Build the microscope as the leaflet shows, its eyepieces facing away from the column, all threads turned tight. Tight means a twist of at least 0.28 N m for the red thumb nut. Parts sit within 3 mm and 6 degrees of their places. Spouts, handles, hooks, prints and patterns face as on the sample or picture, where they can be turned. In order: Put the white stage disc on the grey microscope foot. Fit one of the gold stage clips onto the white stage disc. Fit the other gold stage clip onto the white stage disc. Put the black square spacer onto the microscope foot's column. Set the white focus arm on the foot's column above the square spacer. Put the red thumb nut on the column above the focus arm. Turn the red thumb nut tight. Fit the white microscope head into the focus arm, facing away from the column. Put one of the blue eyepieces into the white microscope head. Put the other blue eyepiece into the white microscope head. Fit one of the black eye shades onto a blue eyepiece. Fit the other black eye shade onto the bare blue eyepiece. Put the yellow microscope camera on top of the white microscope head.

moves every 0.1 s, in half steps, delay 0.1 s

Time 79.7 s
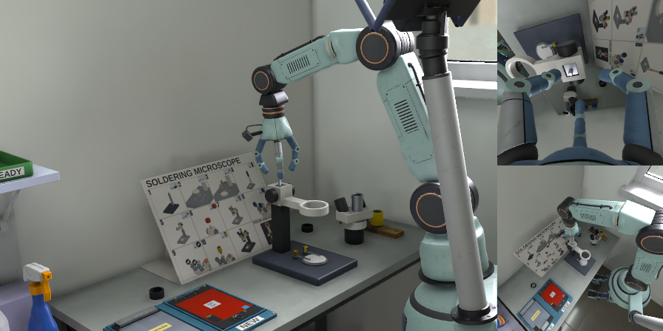C514 R517611663507600505491496600065t500459646i535520647m465520647e575527604

R500518545497446501500
R500518545497448501500
R500520545498446499500
R501520543500446500500
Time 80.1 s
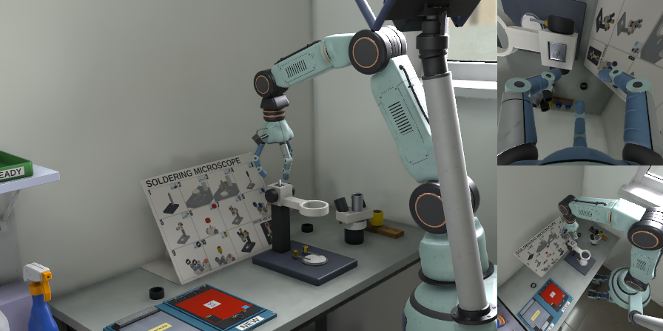C514 R517615674505600505449498586065t500459646i535520647m465520647e571530611

R501518543500448500500
R502518546498448499500
R500518545497448501500
R500518545497448501500
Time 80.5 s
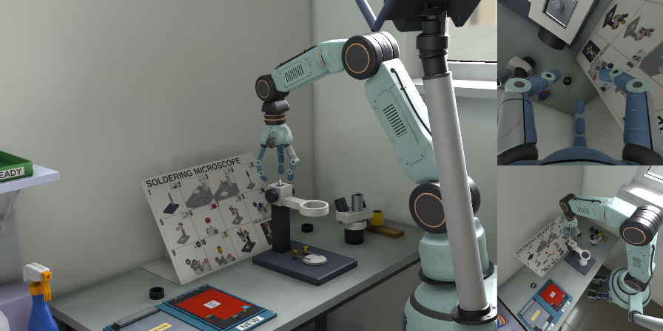C514 R517618683503600505423499563065t500459646i535520647m465520647e569533615

R501518543498446499500
R500520545498446499500
R498520544500448500500
R500518545500446500500
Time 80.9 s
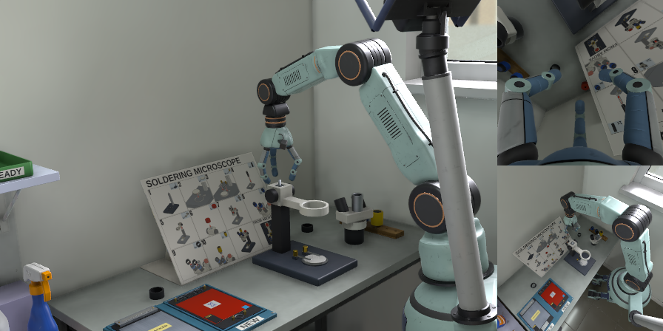C514 R517623692502600504404501528065t500459646i535520647m465520647e566537622

R501518543497448501500
R501518543497448501500
R500518545498448499500
R500518545498446499500
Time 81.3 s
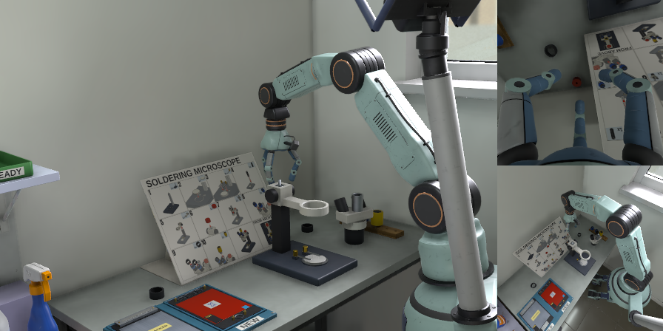C514 R517627703500600502401501484065t500459646i535520647m465520647e563545632

R501520543500446500500
R501520543499448502500
R499520542497448501500
R501524539498450499500
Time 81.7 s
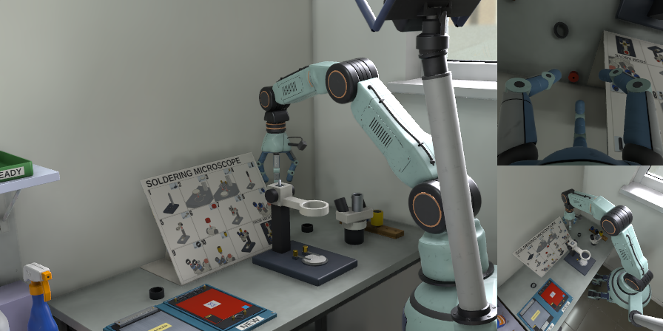C514 R517631712500600500415500447065t500459646i535520647m465520647e562552640

R498532533500456500500
R494558528500474500500
R491580524
R491576518
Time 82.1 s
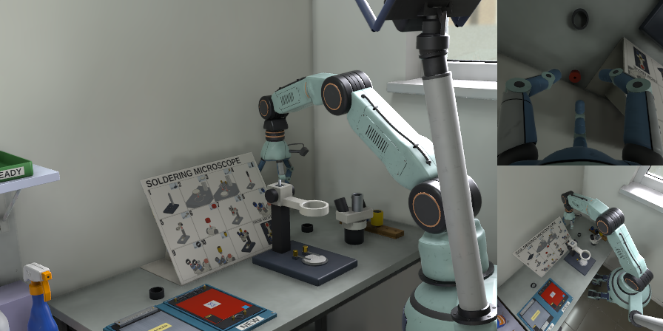C514 R516643719500600499428500430065t500459646i535520647m465520647e559561647

R492556510
R497532503
R497518501
R499510502
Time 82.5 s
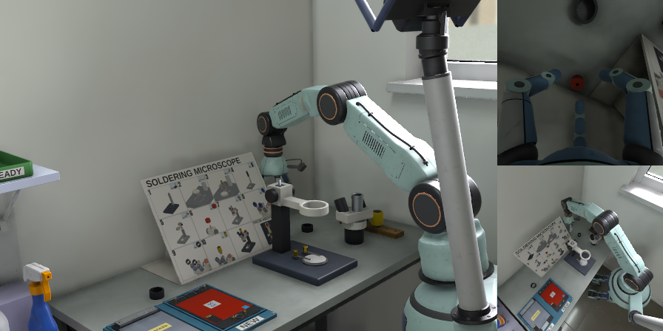C514 R515651720500600500428500431065t500459646i535520647m465520647e558565649

hold
hold
R500502500
R496516505500498500500
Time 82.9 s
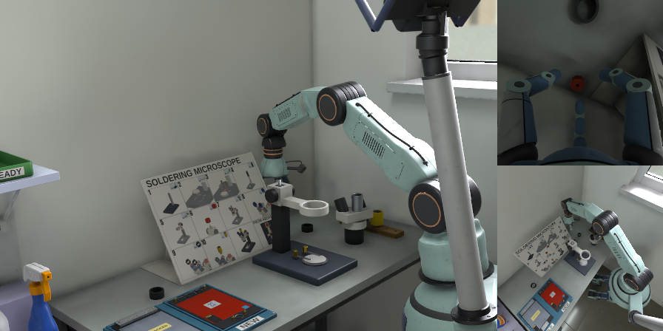C514 R515652721500600500428500431065t500459646i535520647m465520647e557566649

R492530510
R495542509
R498546506502500501500
R499540502
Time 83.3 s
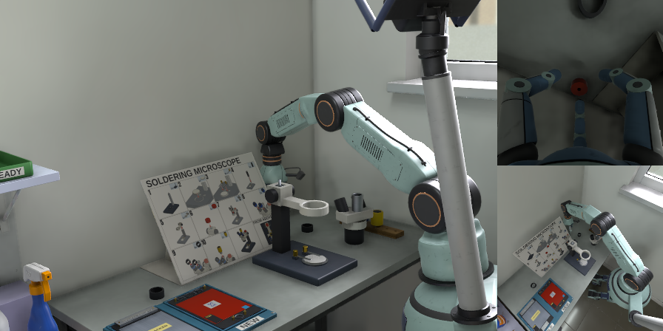C514 R514660722500600500429500430065t500459646i535520647m465520647e556571652

R500530500
R500520500
R500512500
hold
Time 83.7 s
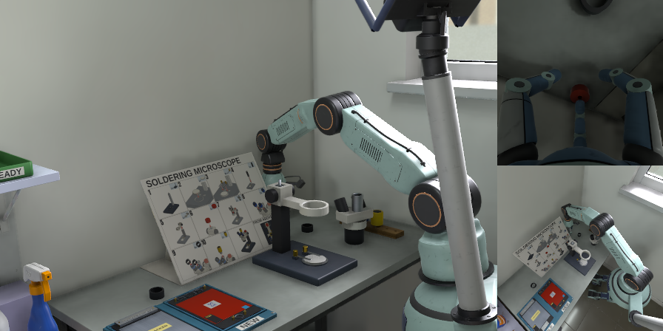C514 R514664722500600501429500430065t500459646i535520647m465520646e555572652

hold
R508506496
R515504493
R521504491m501500501
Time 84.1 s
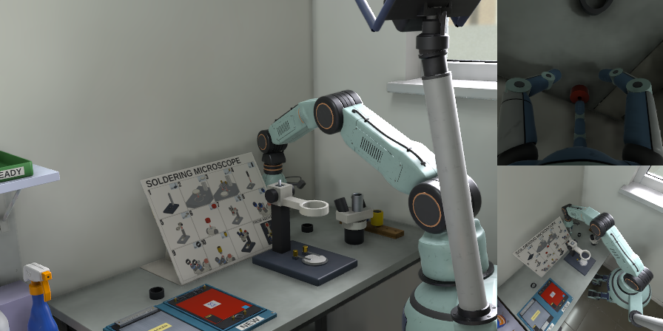C514 R514664722499600501429500430066t500459646i535520647m463521646e556572652

R522506491
R522506491
R523506489m504499500
R523506489m505498500
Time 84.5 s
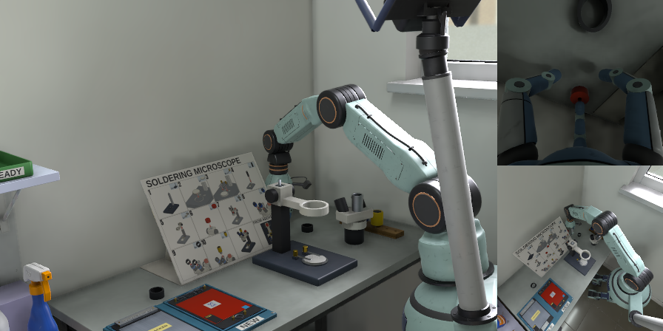C514 R519664720499600501428500430068t500459646i535520647m462522647e558567650

R525506490m506498500
R522506491
R520506492m506497500
R515506495m506497500
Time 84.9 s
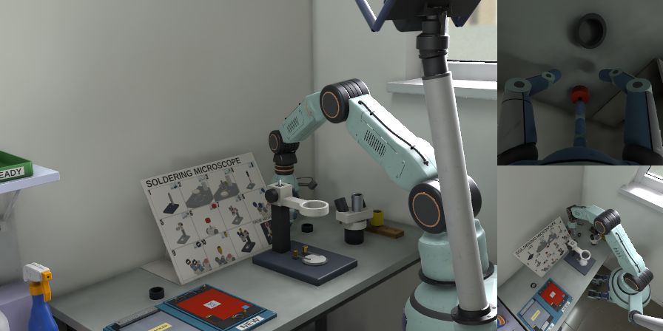C514 R523664719499600501429500430067t500459646i535520647m463521647e560564649

Rm506497500
hold
hold
hold
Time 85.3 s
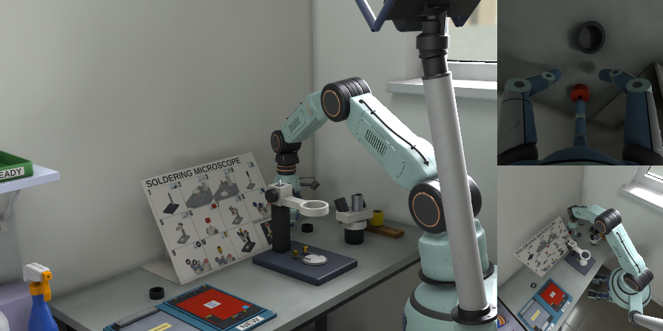C514 R524664718499600501429500430064t500459646i535520647m467520646e560563649

hold
R493496502
R482488504m501499500
R470486506m498500500
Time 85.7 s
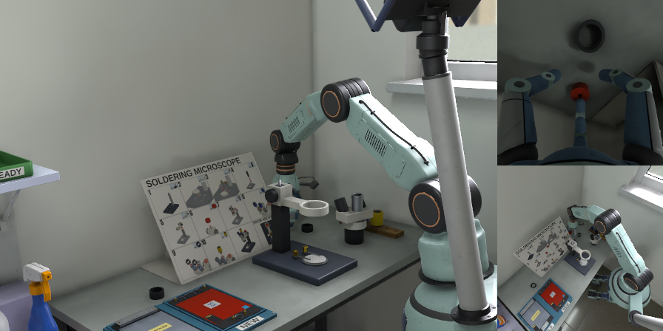C514 R523664719499600500429500430063t500459646i535520647m469519647e560564649

R467490507m497501500
R474494507
R483496504m498501500
R491498501
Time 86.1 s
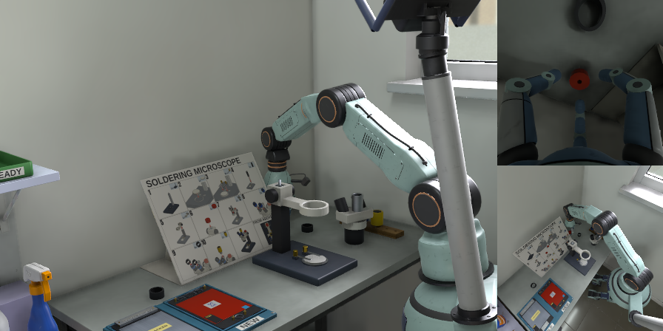C514 R517662720500600500429500430064t500459646i535520647m466519647e557567650

R496500500
hold
R499500502
hold
hold
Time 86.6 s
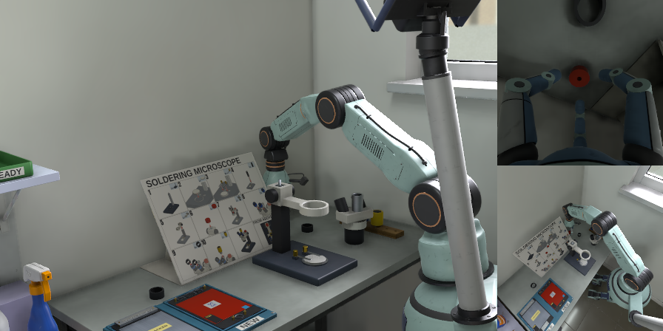C514 R516661720500600500429500430065t500459646i535520647m465520646e557568650

R504516500
R509530499
R506534500
R502526501
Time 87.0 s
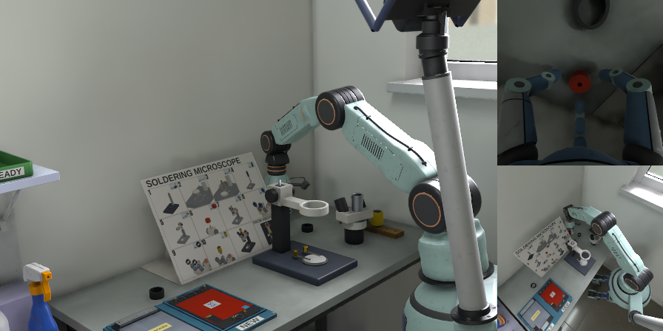C514 R517666720500600500429500430065t500459646i535520647m465520646e557569651

R500514500
hold
hold
Rt500505500i496497500m504498500
hold
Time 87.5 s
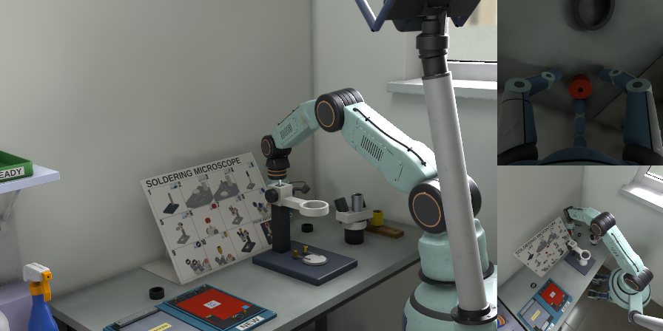C514 R517668720500600500429500430065t500459646i535520647m466520646e556570652

Rt500505500i496497500m504498500
Rt500505500i496498500m504498500
Rt500505500i495498500m504498500
Rt500505500i496498500m504498500
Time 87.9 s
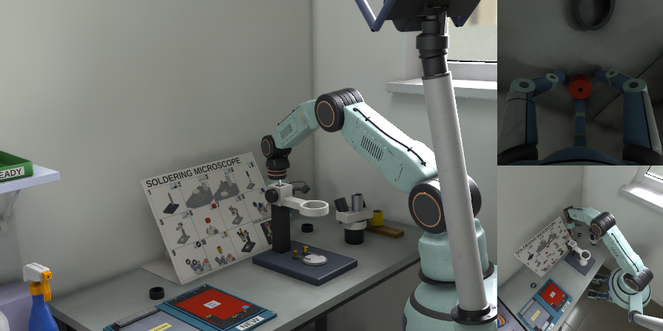C514 R517668720500600500429500430051t500467646i529517647m471517646e556570652

Rt500505500i496498500m504498500
Rt500505500i496497500m504498500
Rt500505500i496497500m504497500
Rt500505500i496497500m504497500
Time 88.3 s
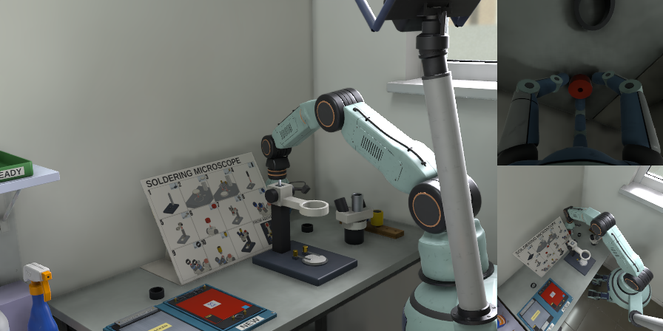C514 R517668720500600500429500430039t500473646i524514647m476514646e556570652

Rt500505500i496498500m504497500
Rt500505500i496498500m501499500
Rt500501499i498499499m502499499
Rt500506497i491495496m510494496
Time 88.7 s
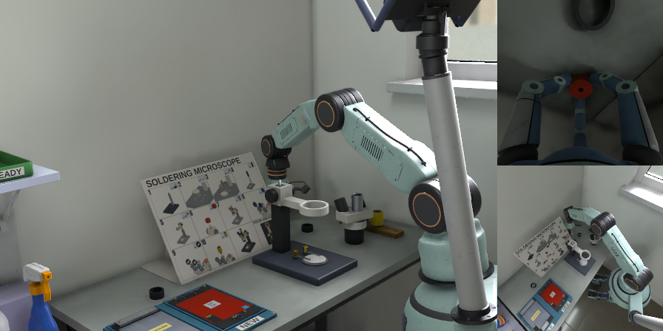C514 R517668720500600500429500430035t500476647i522513647m477513647e556570652

Rt500512495i484490492m518490492
Ri486492493m515491493
hold
hold
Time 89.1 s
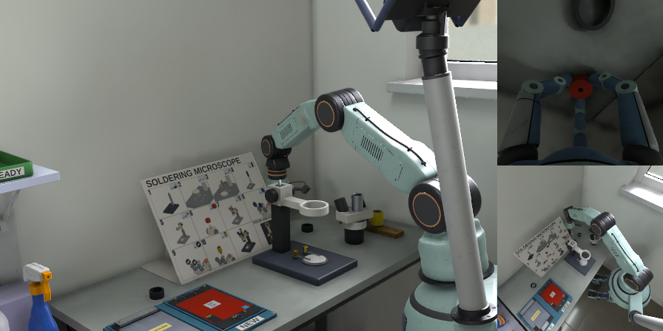C514 R517668720500600500429500430032t500477646i520512646m478512646e556570652

R500484500i487492494
R501462498
R505436493
R511418487500498500500
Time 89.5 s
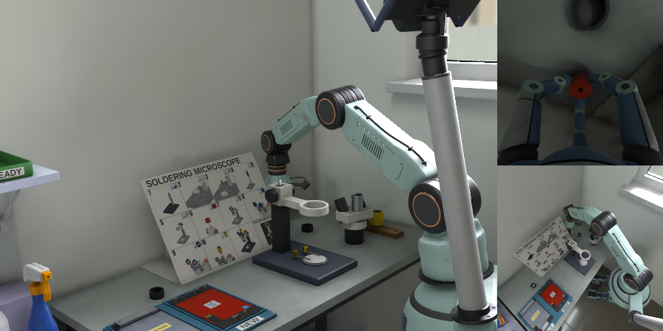C514 R518661720500600500429500430032t500477646i520512646m478512646e558566650

R525420469498484499500
R539426448498470499500
R550432433500462500500t500512495i486491494m516492493
R557434427500460500500t500513494i484490492m518491491
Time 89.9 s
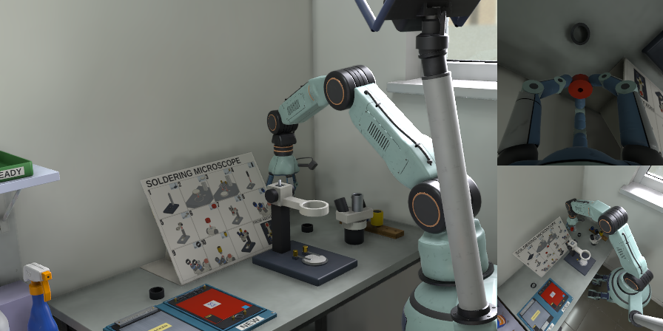C514 R524646712500600500440500420032t500477646i520512646m478512646e562555643

R551438425500458500500t500515493i482489491m519490490
R544436422498456499500i481489490m520489490
R529434417498456499500t500515493
R513432415498454499500
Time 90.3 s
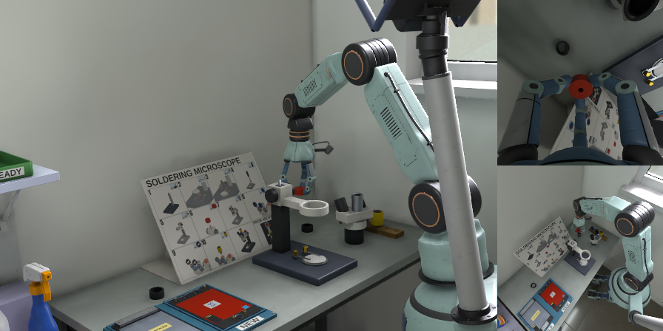C514 R535631693499600501471500404031t500478646i521512646m479513646e572535622

R492430414500452500500
R473432417500454500500
R457436422498458499500
R445438424498458499500
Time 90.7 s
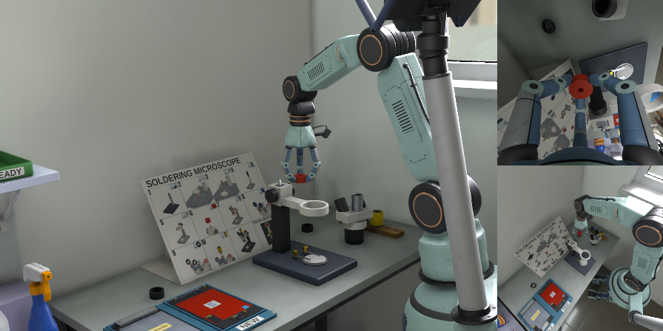C514 R530616675499600501504501400031t500478646i521512646m479513646e578527607

R441442429498460499500
R444446434498464499500
R456460447498470499500
R469476463500478500500
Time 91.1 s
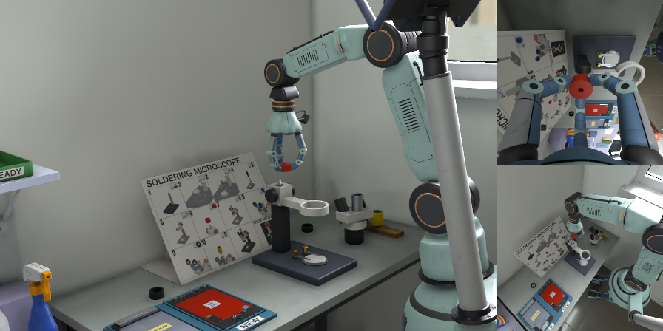C514 R520606662499600500528501404031t500478646i521512646m479513646e579526602

R482494480499488502500t500512495i484490492m516489492
R492508493t500510496i487492494m513491494
R498510499
R500506500
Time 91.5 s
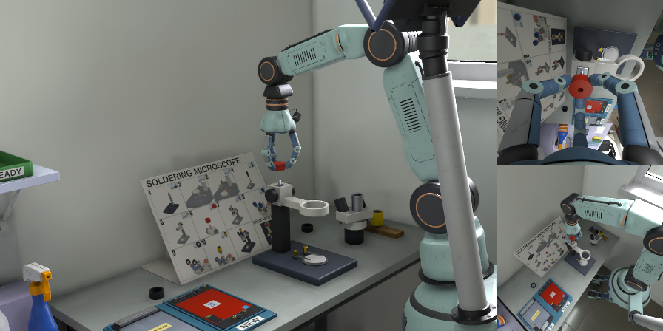C514 R516605658499600500536501407032t500477646i521512646m478512646e579525601

hold
hold
hold
R501514498
R503526497501500498500
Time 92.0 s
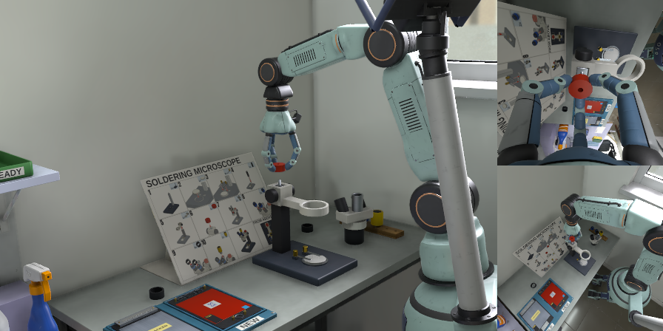C514 R516606658499600500536500407032t500477646i521512646m478512646e579525601

R504526495
R501522496
R501520498
R500518500
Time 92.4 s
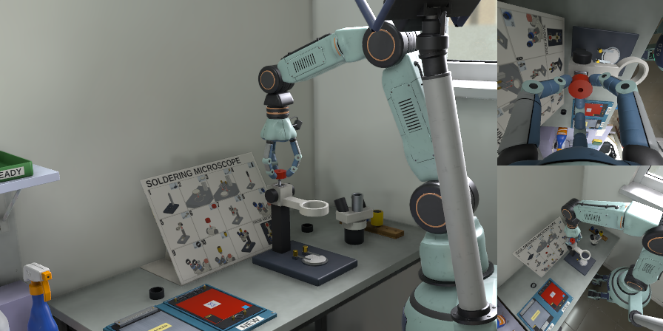C514 R517612657500600500536500407032t500477646i521512646m478512646e578526601

R500516500
R500516500
hold
hold
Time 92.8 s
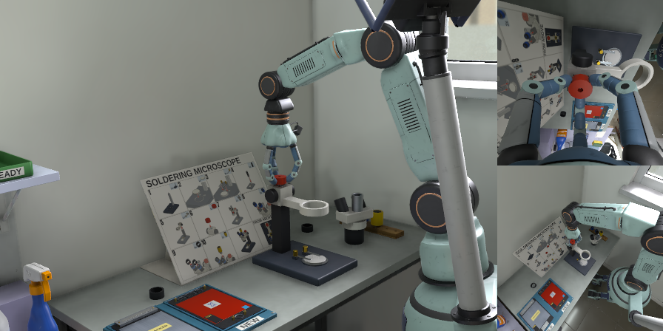C514 R517615657500600500536500407032t500477646i521512646m478512646e577526602

R500502500500520500500t500513494i484490492m517491491
R500502500500542500500t500515494i482489491m519490491
R502502501500572500500t500516493i481489490m520489490
R502502501500596500500
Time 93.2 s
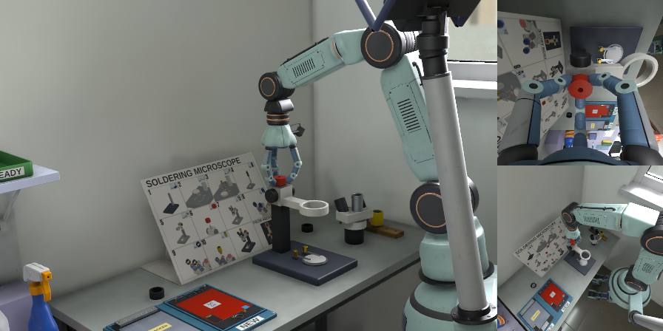C514 R517615657499600501516501401031t500477646i521511646m479512646e578526602

R502502501501612498500m519488490
R503502499499614497500
R501502498500610500500
R503502499500612500500
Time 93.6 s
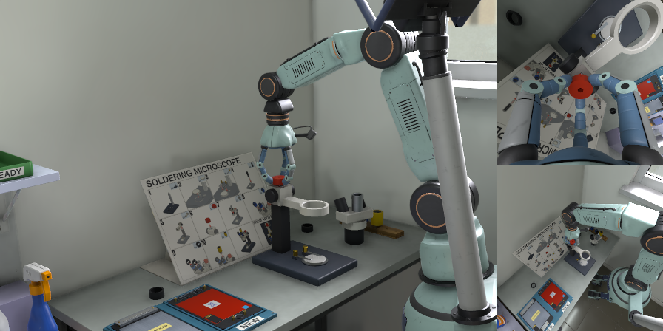C514 R517615657500600501448501415031t500477646i521511646m479512646e577526602

R501502498500614500500
R500502500500610500500
R500502500500610500500
R500502500500612500500
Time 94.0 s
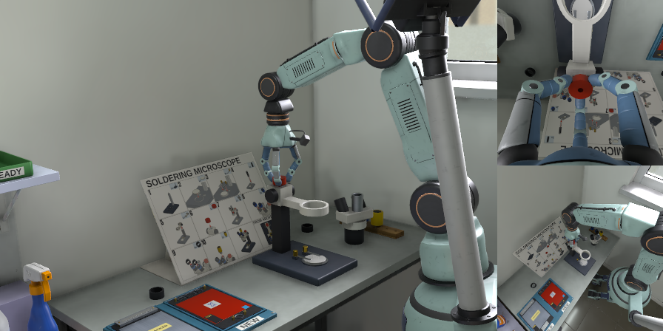C514 R517615657500600501400500490031t500478646i521511646m479512646e577526602

R500502500500612500500
R500502500500614500500
R500502500500612500500
R500502500500610500500
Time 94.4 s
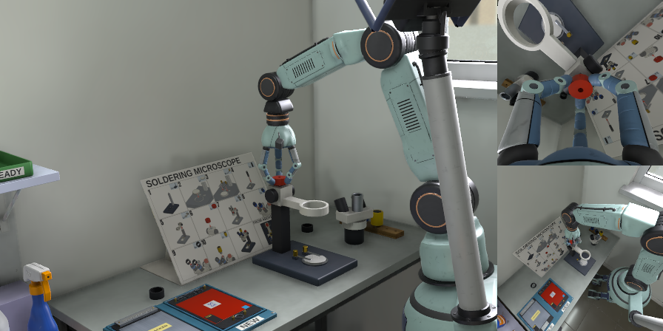C514 R517615657500600501426500567031t500478646i521511646m479513646e577526602

R500500500500610500500
R500500500500612500500
R500502500500610500500
R500502500500612500500
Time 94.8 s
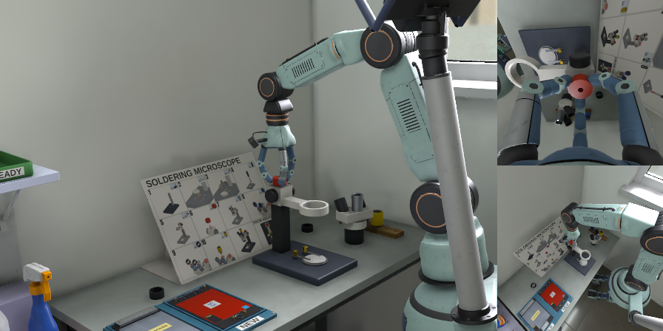C514 R517615657500600500499500600031t500478646i521511646m479513646e577526602

R499500502500612500500
R501500503500612500500
R502500501500612500500
R502500501500610500500
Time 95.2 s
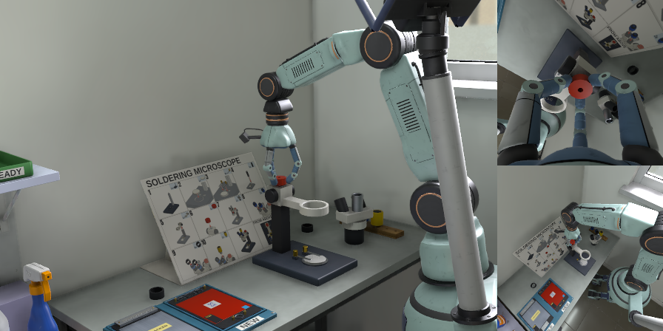C514 R517615657500600500574500568031t500477646i521511646m479512646e577526602

R502500501501610498500
R502500501501612498500
R502500501500610500500
R502500501500604500500
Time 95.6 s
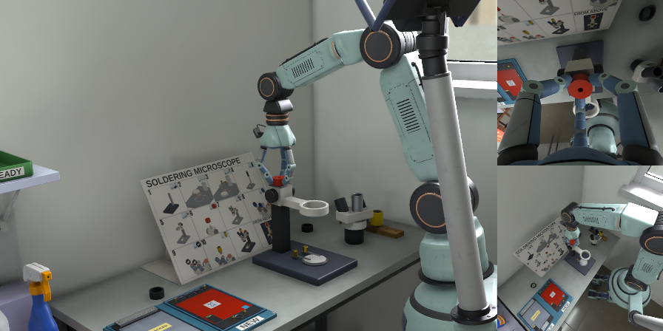C514 R517615657500600500600500492031t500477646i521511646m479512646e577526602

R502500501500564500500
R500500500500524500500
hold
hold
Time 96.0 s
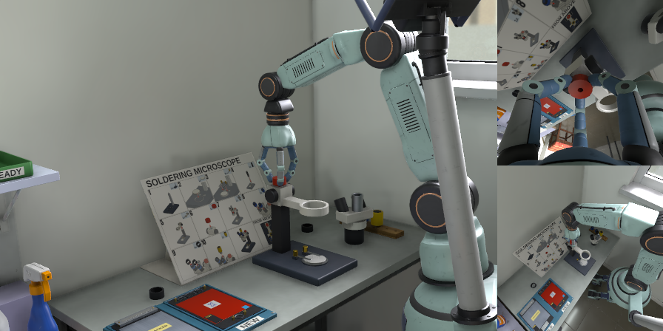C514 R517615657499600500589501454031t500477646i521511646m479512646e577526602

Rt500510496i487494495m512492495
Rt500503499i496498499m504497499
Rt500499500i501500500m499500500
Rt500497500i503501500m498502500
Rt500496500i504502500m496502500
hold
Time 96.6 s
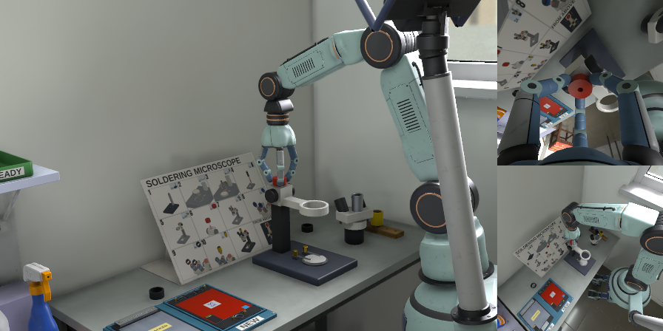C514 R517615657499600500589500454038t500474646i524512646m476514646e577526602

Rt500497500m498501500
Rt500498500i501501500
R500500500501496498500t500498500i501501500
R500500500501480498500i501501500
R500500500500460500500
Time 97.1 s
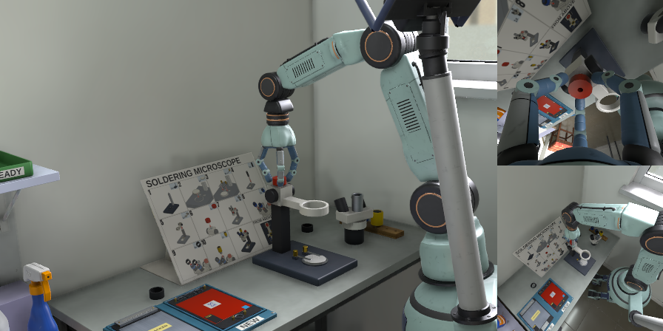C514 R517615657500600500590500457043t500470646i526514646m474515646e577526602

R500500500500428500500i500501500m499501500
R502500501500400500500
R500500500500388500500
R500500500499384502500
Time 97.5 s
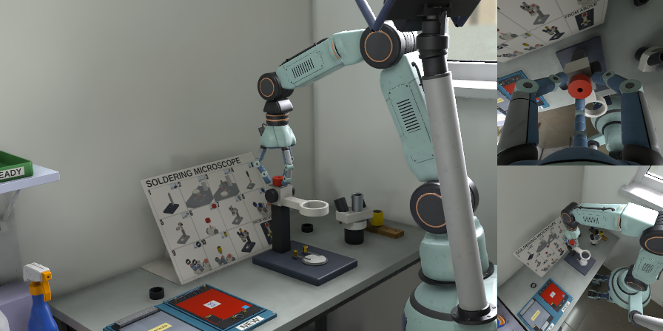C514 R517615657500600500599499514045t500470646i526515647m474515647e577526602

R500500500499386502500
R500500500500384500500
R500500500500384500500
R500500500498386499500
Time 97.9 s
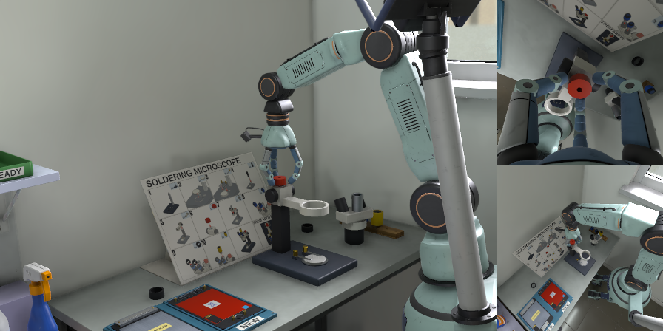C514 R517615657500600500553500585045t500470646i526515647m473515647e577526602

R500500500500388500500
R500500500500384500500
R501500498500386500500
R500500500500384500500
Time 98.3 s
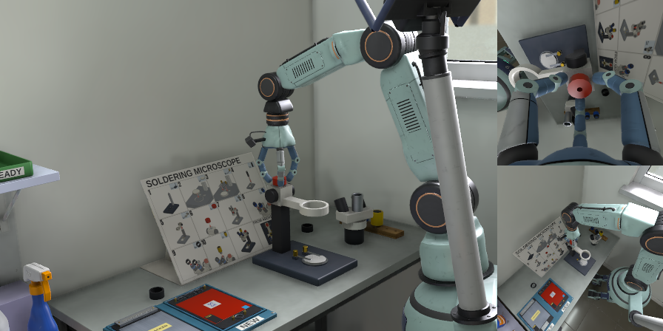C514 R517615657500600500472500596045t500470646i526515647m473515647e577526602

R500500500498386499500
R500500500498386499500
R500502500499386502500
R500500500499386502500
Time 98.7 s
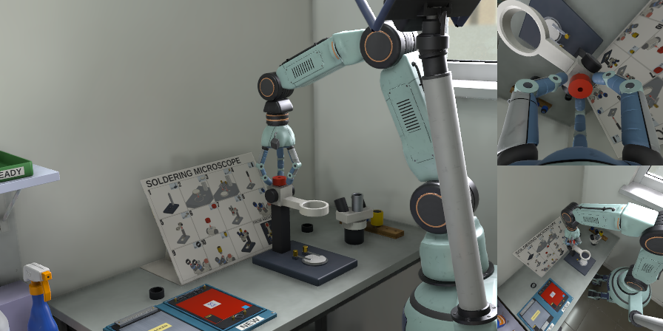C514 R517615657501600500414500551045t500470646i526515647m473515647e577526602

R500500500500384500500
R500500500500382500500
R500500500500386500500
R500500500500388500500
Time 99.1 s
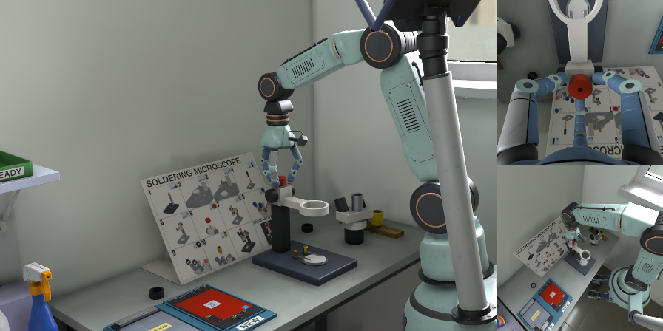C514 R517615657500600500405500468045t500470646i526515647m473515647e577526602

R500500500500384500500
R500500500500386500500
R500500500500384500500
R500500500500384500500
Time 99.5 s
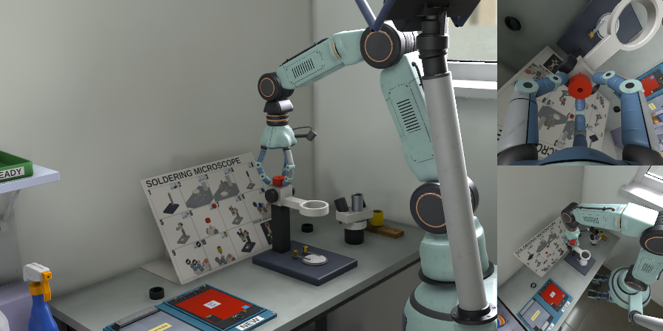C514 R517615657500600500460500408045t500470646i526515647m473515647e577526602

R500500500499386502500
R500500500499392502500
R500500500500434500500
R500500500500474500500
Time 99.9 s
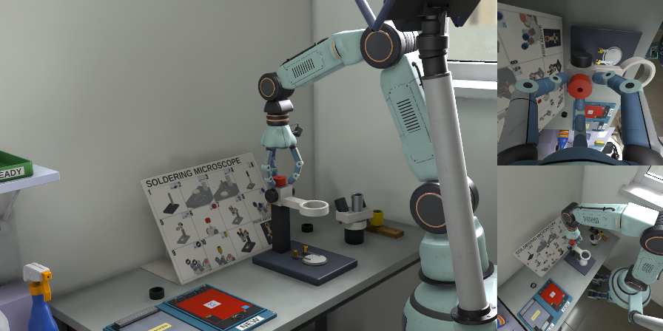C514 R517615657500600500547500412045t500470646i526515647m473515647e577526602

hold
hold
Rt500505500i496498500m504497500
R500498500
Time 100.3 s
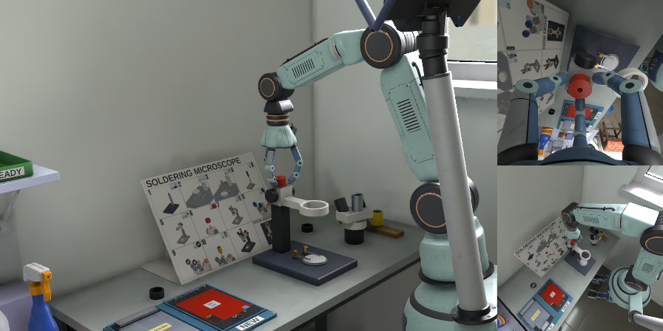C514 R517615657500600500552500414043t500471646i525515647m474515647e577526602

Rt500505500i496498500m504498500
R500500500500502500500t500505500i496497500m504498500
R500500500500518500500t500501500i496497500m504498500
R500500500500538500500t500501499i499499499m501499499
